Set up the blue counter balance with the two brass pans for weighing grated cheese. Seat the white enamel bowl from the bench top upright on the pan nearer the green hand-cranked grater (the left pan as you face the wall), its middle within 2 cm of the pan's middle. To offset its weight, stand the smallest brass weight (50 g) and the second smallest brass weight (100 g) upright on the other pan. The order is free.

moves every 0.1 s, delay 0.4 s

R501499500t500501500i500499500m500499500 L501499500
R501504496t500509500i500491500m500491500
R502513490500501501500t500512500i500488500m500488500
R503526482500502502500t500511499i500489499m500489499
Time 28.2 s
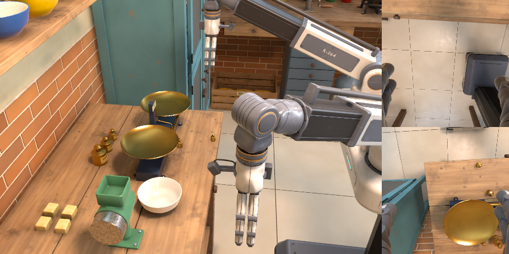C534 R515653598500600500485500401126t500425646i512574647m488574647e537600591 L526656398500600500514500599126t500575645i512426647m488426647e546604411

R504537475501502503500t500508499i500490499m500490499
R504543470501502504500t500506500i500489500m500489500
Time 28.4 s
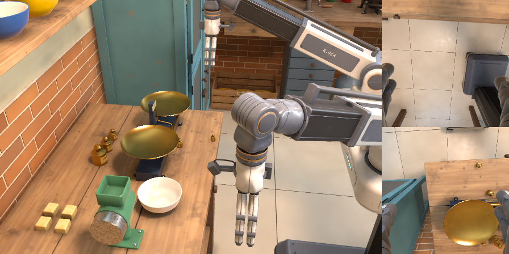C534 R515653598500600500485500401126t500426646i512573647m488573647e537600591 L526656398500600500514500599126t500575645i512426647m488426647e546604411

R504545468501503504500t500506500i500488500m500488500
R504545468500503504500t500506500i500488500m500488500
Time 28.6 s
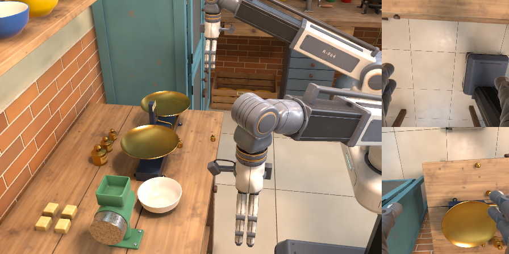C534 R515655596500600500484500401115t500433646i512565647m488565647e538602589 L526656398500600500514500599126t500575645i512426647m488426647e546604411

R504545469500503504500t500507500i500488500m500488500
R504545469501502504500t500508500i500488500m500488500
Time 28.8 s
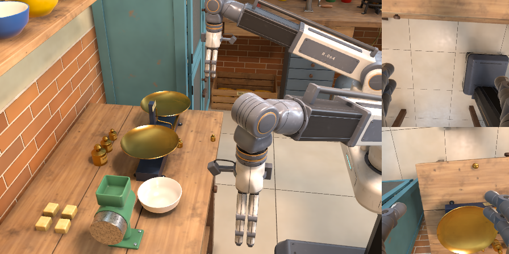C534 R516665590498600501482500402100t500440645i512557646m488557646e540608585 L526656398500600500514500599126t500575645i512426647m488426647e546604411

R504545469501502504500t500509500i500488500m500488500
R504545470501503504500t500509500i500488500m500488500
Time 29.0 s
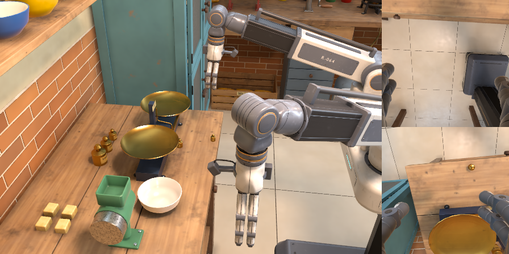C534 R517672585496600501481500402092t500443646i512552647m488552647e543616579 L526656398500600500514500599126t500575645i512426647m488426647e546604411

R504545471500503504500t500509500i500495500m500495500
R503541477500502503500t500509500i500495500m500495500
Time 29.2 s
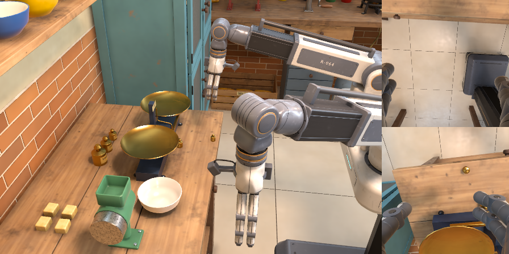C534 R517681578493600501479500402081t500447646i512544647m488544647e546624574 L526656398500600500514500599126t500575645i512426647m488426647e546604411

R501533485500501502500t500512500
R500521494t500501500i500499500m500499500 L501498501
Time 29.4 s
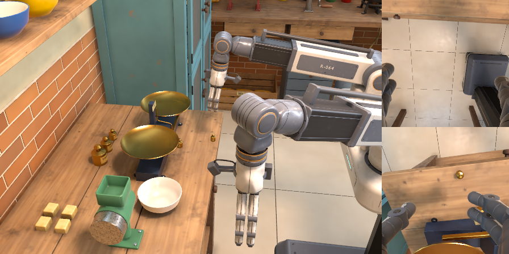C534 R518690572491600503478500403068t500452646i512537647m488537647e548632568 L526656398500600500514500599126t500575645i512426647m488426647e546604411

R500509498t500503499i500495499m500495499
Rt500505500i500499500m500499500
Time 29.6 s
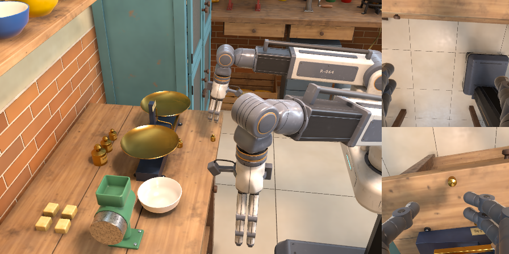C534 R519702565488599503475500403055t500459646i512531647m488531647e551640562 L526656398500600500514500599126t500575645i512426647m488426647e546604411

Rt500505500i500499500m500499500
Rt500504500
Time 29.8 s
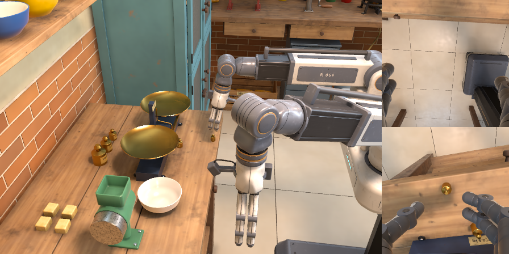C534 R519708562487599504474500403047t500465646i512529647m488529647e552646560 L526656398500600500514500599126t500575645i512426647m488426647e546604411

Rt500503500i500497500m500497500
Rt500502500i500501500m500501500
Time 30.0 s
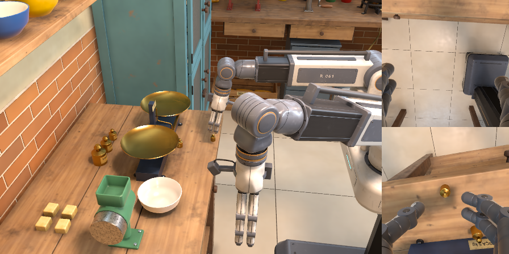C534 R519710562487599504474500403045t500465645i512528646m488528646e552648559 L526656398500600500514500599126t500575645i512426647m488426647e546604411

R501498500t500501500i500501500m500501500
R502497501
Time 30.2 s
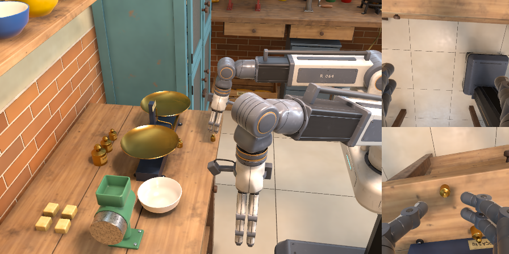C534 R519710562487599504474500403041t500469645i512528646m488528646e552648559 L526656398500600500514500599126t500575645i512426647m488426647e546604411

hold
hold
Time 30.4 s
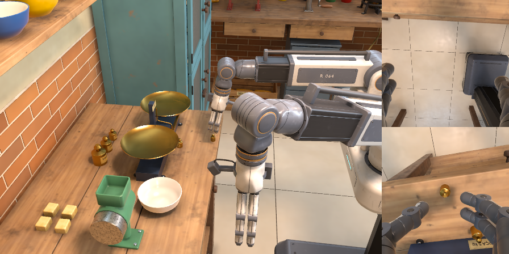C534 R519710562487599504474500403039t500471645i512527646m488527646e552648559 L526656398500600500514500599126t500575645i512426647m488426647e546604411

R500499500
hold
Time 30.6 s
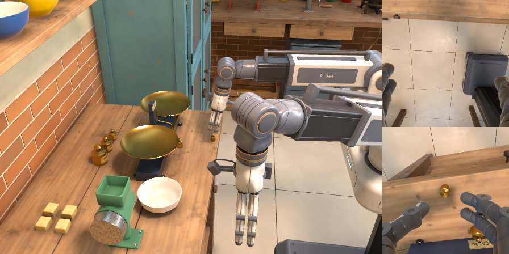C534 R519709562487599503474500403039t500471645i512528646m488528646e552648559 L526656398500600500514500599126t500575645i512426647m488426647e546604411

R501501500
R501509501t500504500i500497500m500497500
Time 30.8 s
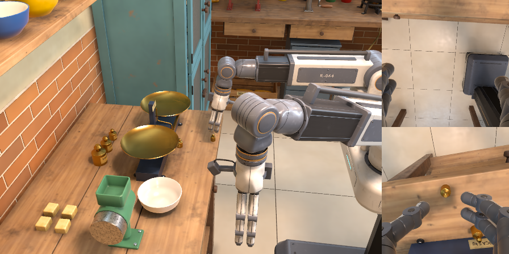C534 R519709562487599503474500403040t500471645i512528646m488528646e552648559 L526656398500600500514500599126t500575645i512426647m488426647e546604411

R501518502t500502500
R500525503t500504499
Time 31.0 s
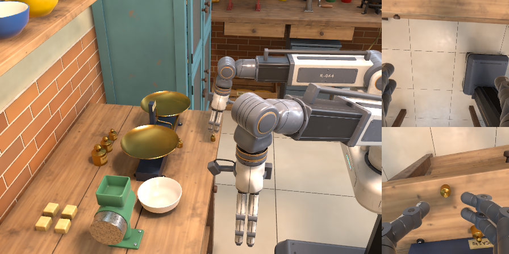C534 R519709562487599503474500403040t500471645i512528646m488528646e552648559 L526656398500600500514500599126t500575645i512426647m488426647e546604411

R499526502t500501500i500499500m500499500
R498522502t500499500
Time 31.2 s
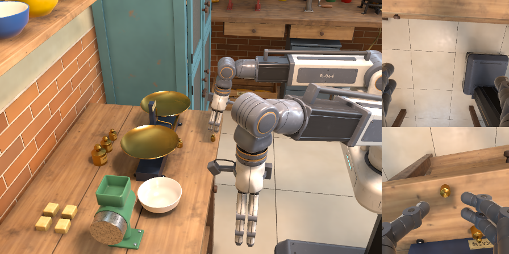C534 R519710562487599504474500403040t500471645i512528646m488528646e552648559 L526656398500600500514500599126t500575645i512426647m488426647e546604411

R499515501
hold
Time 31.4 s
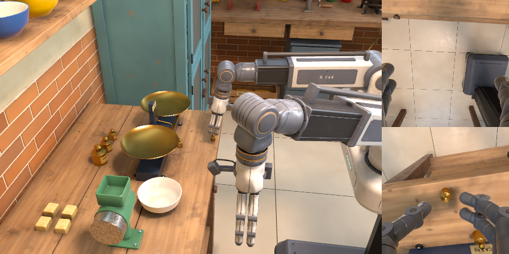C534 R519713563487599504474500403036t500473645i512526646m488526646e552651559 L526656398500600500514500599126t500575645i512426647m488426647e546604411

R501502500
hold
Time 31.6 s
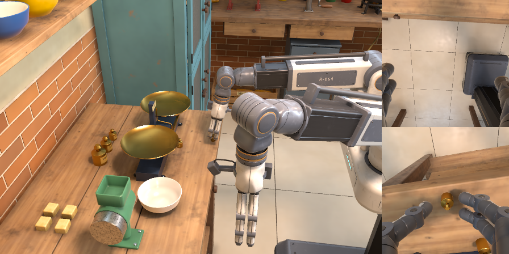C534 R519719563487599503474500403033t500475645i512525646m488525646e551655560 L526656398500600500514500599126t500575645i512426647m488426647e546604411

hold
hold
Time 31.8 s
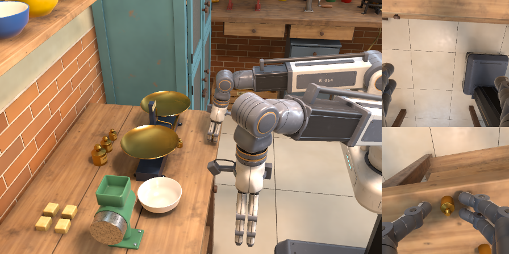C534 R518723563487599503474500403035t500473645i512525646m488525646e551658560 L526656398500600500514500599126t500575645i512426647m488426647e546604411

Rt500504500i500496500m500496500
hold
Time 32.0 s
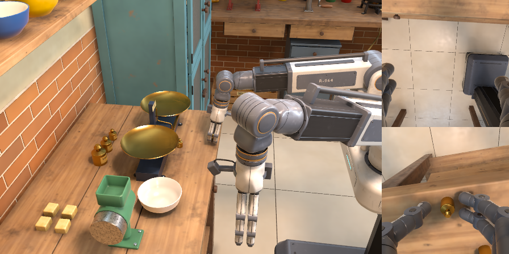C534 R518723563487599504474500403035t500473645i512525646m488525646e551659560 L526656398500600500514500599126t500575645i512426647m488426647e546604411

Rt500504500i500496500m500496500
Rt500504500i500496500m500496500
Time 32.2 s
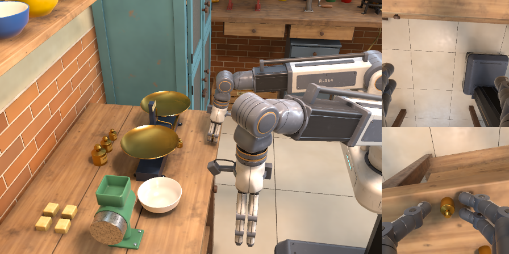C534 R518723563487599504474500403035t500473645i512525646m488525646e551659560 L526656398500600500514500599126t500575645i512426647m488426647e546604411

Rt500504500i500496500m500496500
Rt500504500i500496500m500496500
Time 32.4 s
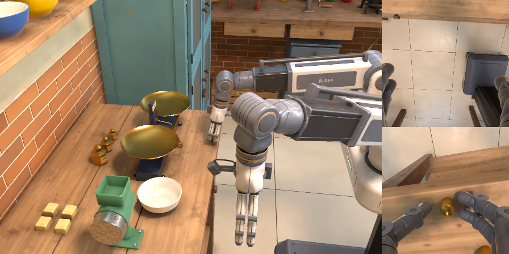C534 R518723563487599504474500403031t500475645i512524646m488524646e551659560 L526656398500600500514500599126t500575645i512426647m488426647e546604411

Rt500504500i500496500m500496500
Rt500504500i500496500m500496500
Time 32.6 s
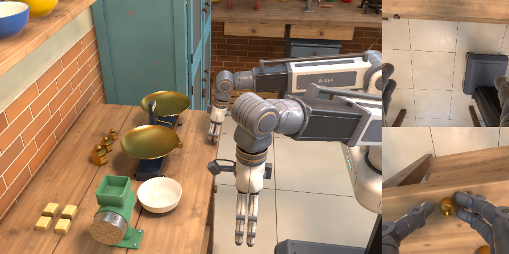C534 R518723563487599504474500403027t500477645i512521646m488521646e551659560 L526656398500600500514500599126t500575645i512426647m488426647e546604411

Rt500504500i500496500m500495500
Rt500504500i500496500m500495500
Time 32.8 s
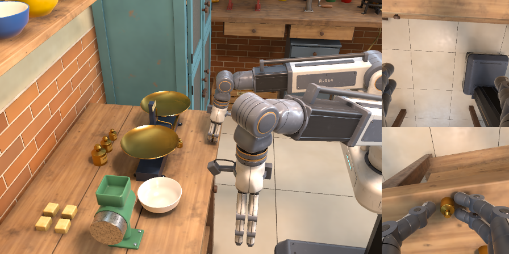C534 R518723563487599504474500403023t500479645i512519646m488519646e551659560 L526656398500600500514500599126t500575645i512426647m488426647e546604411

Rt500499500i500496500m500501500
Ri500495500m500501500
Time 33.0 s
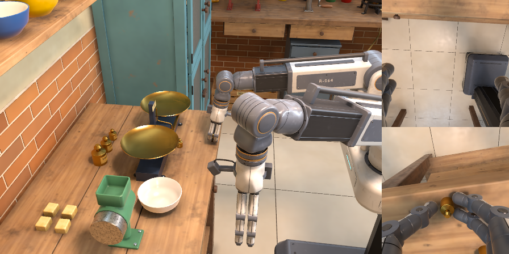C534 R518723563487599503474500403017t500482645i512517646m488517646e551659560 L526656398500600500514500599126t500575645i512426647m488426647e546604411

Ri500495500
Ri500495500
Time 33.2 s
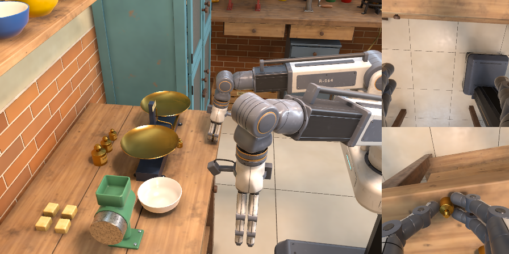C534 R518723563487599504474500403014t500484645i512514646m488515647e551659560 L526656398500600500514500599126t500575645i512426647m488426647e546604411

Rt500503499i500499499m500497499
Rt500507498i500498498m500494498
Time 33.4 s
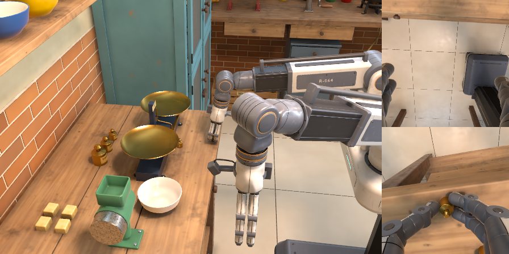C534 R518723563487599504474500403013t500484645i512512646m488516647e551659560 L526656398500600500514500599126t500575645i512426647m488426647e546604411

R501492500t500505498m500495498
R503481500t500505498i500498499
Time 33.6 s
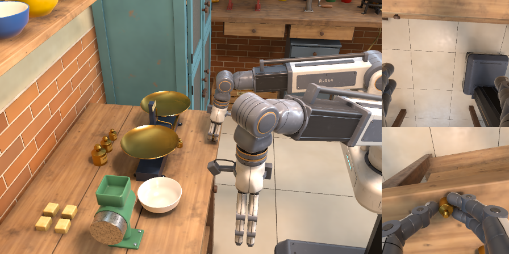C534 R518723563487599503474500403013t500482645i512510647m488516647e551659560 L526656398500600500514500599126t500575645i512426647m488426647e546604411

R499467503t500505498i500498499m500494498
R491456508500502501500t500506498i500497499
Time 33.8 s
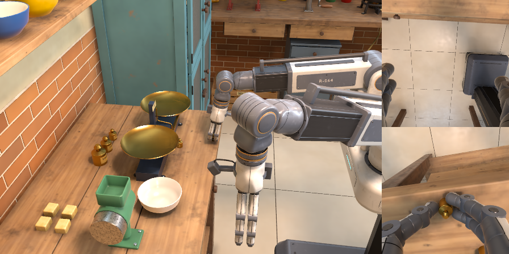C534 R518723563487599503474500403012t500483645i512509646m488515647e551659560 L526656398500600500514500599126t500575645i512426647m488426647e546604411

R481450514500503502500m500493498
R474449518501504502500t500506498
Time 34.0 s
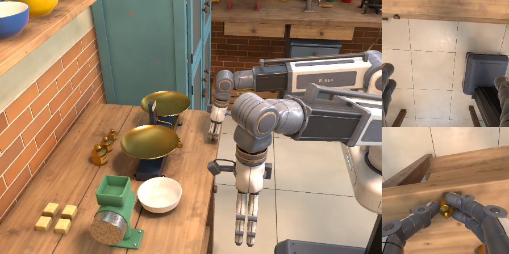C534 R518722563487599504474500403010t500485645i512508645m488515647e551658560 L526656398500600500514500599126t500575645i512426647m488426647e546604411

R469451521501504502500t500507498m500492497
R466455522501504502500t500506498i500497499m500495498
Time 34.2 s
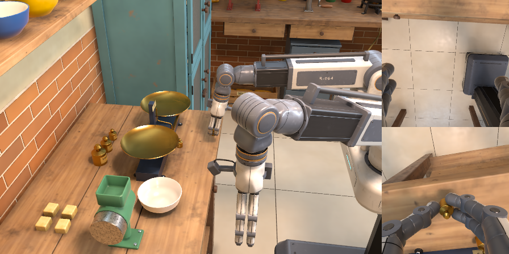C534 R518714564486599504474500403010t500485645i512508645m488515647e551654560 L526656398500600500514500599126t500575645i512426647m488426647e546604411

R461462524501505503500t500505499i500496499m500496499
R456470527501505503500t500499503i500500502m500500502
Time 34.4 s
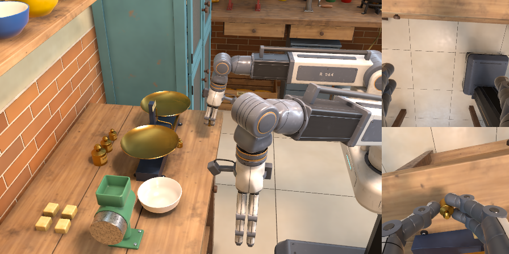C534 R513704567485599504472499404008t500486644i512507645m488514646e548646562 L526656398500600500514500599126t500575645i512426647m488426647e546604411

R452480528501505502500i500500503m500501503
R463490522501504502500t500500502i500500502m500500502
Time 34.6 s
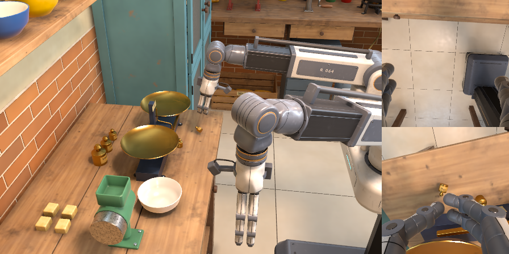C534 R506695571484599505469500405000t500491643i512506645m488508644e542638565 L526656398500600500514500599126t500575645i512426647m488426647e546604411

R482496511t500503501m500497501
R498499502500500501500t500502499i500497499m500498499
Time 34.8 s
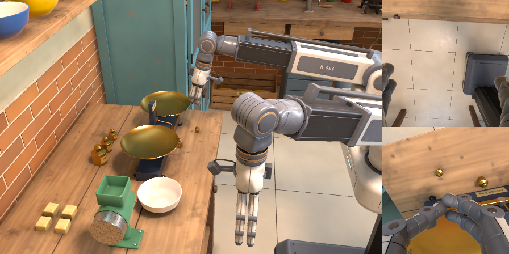C534 R500689574483598506467500406000t500493642i512504644m488507644e535631568 L526656398500600500514500599126t500575645i512426647m488426647e546604411

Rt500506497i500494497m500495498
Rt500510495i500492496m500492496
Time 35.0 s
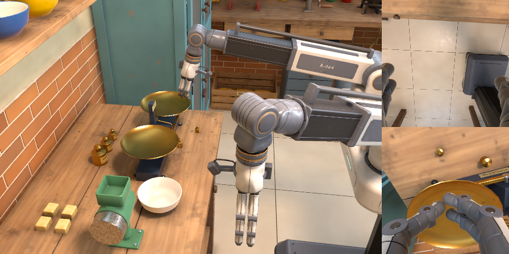C534 R490685580482598507464500407000t500491645i512505646m488508646e526628572 L526656398500600500514500599126t500575645i512426647m488426647e546604411

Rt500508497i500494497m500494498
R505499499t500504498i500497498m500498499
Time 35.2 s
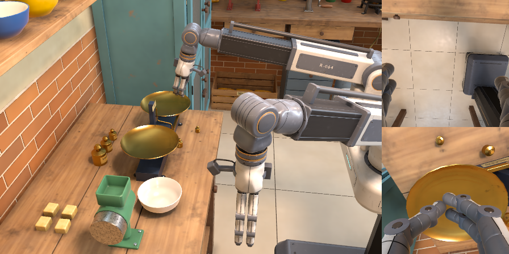C534 R485684582481598508462500408000t500493646i512505647m488506647e521627574 L526656399500600500514500599126t500575645i512426647m488426647e546604411

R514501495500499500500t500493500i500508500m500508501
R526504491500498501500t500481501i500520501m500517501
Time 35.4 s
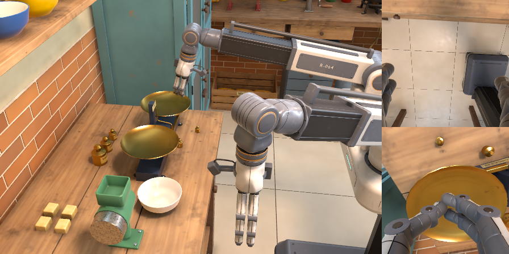C534 R486684582481598507462500407000t500494645i512503646m488505646e522627574 L526656398500600500514500599126t500575645i512426647m488426647e546604411

R538508486500497501500t500479502i500518501m500518501
R541514486t500482501i500518501m500518501
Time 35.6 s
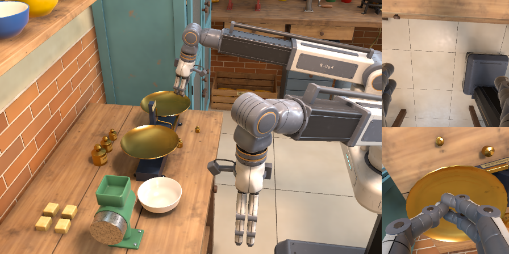C534 R486684582481598507462500407000t500496644i512503646m488503645e522627574 L526656398500600500514500599126t500575645i512426647m488426647e546604411

R536523488500498500500
R525533493t500496500
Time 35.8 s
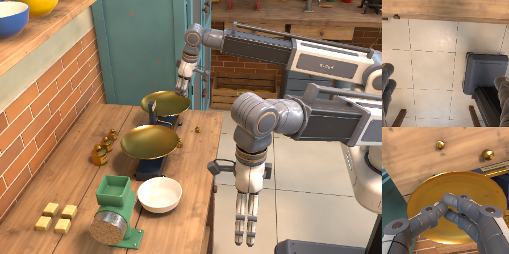C534 R489685581481598507463500407000t500492644i512506645m488507646e524627574 L526656399500600500514500599126t500575645i512426647m488426647e546604411

R514541499500500500500
R505543502
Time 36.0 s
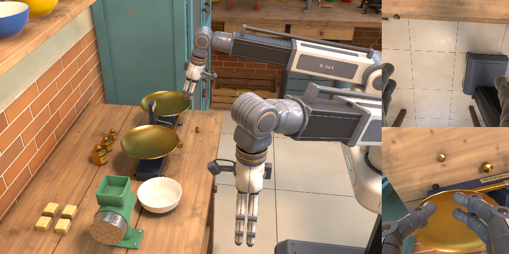C534 R494686579480598507464499407020t500480645i512517646m488517646e531629572 L526656398500600500514500599126t500575645i512426647m488426647e546604411

R499536504
R498523503
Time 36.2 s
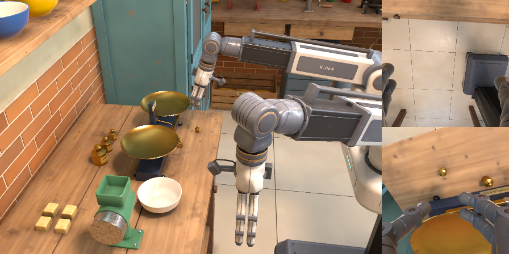C534 R502691576480598507465499406036t500472645i512525647m488526647e539633569 L526656398500600500514500599126t500575645i512426647m488426647e546604411

R499510502
hold
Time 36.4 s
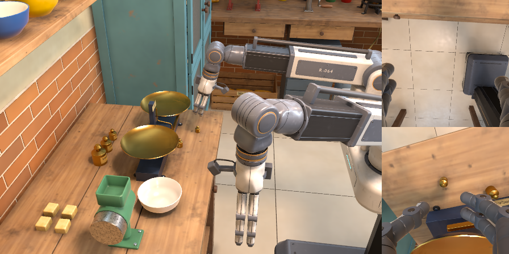C534 R506701576480598507466500406040t500471646i512528647m488528647e542640569 L526656398500600500514500599126t500575645i512426647m488426647e546604411

hold
hold
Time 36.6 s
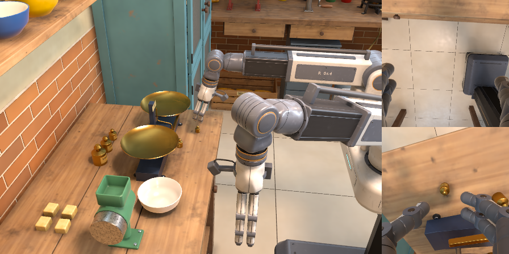C534 R505708577480598507465500406040t500471646i512528647m488528647e542647569 L526656398500600500514500599126t500575645i512426647m488426647e546604411

R500508501501500500500t500502499i500498499m500498499
R499517503t500506499i500495499m500495499
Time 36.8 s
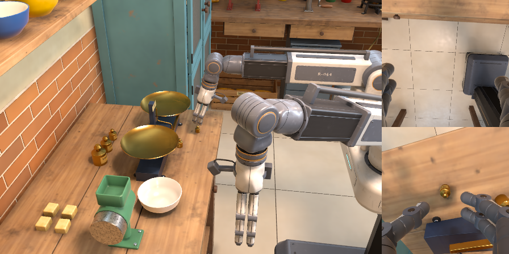C534 R505710577480598507465499406040t500471646i512528647m488528647e542649570 L526656398500600500514500599126t500575645i512426647m488426647e546604411

R498525503t500502500i500498500m500498500
R497526504t500505499i500496499m500496499
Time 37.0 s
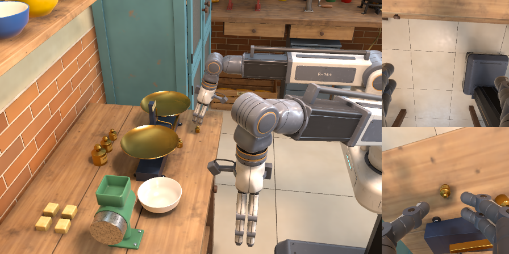C534 R505710577480598507465499406040t500471646i512528647m488528647e542649570 L526656398500600500514500599126t500575645i512426647m488426647e546604411

R497522502t500499500i500501500m500501500
R498516502
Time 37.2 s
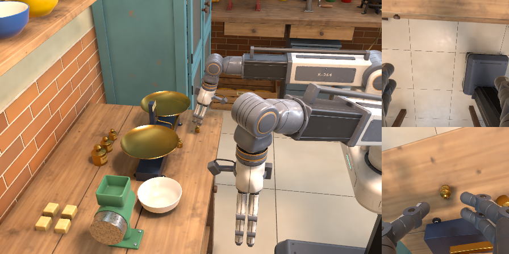C534 R505712577480598508465500406038t500472645i512527646m488527646e542650569 L526656398500600500514500599126t500575645i512426647m488426647e546604411

R499507501
Rt500499501
